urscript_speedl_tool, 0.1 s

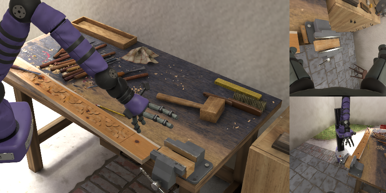R 57 968 1191, 69 71 -12, 51 -61 -61, 126, tips 19 -101 127, 18 101 129, -18 101 129, -18 -101 130. Camera 1204, 0 58 82, 100 -1 0

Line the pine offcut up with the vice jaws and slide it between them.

halt
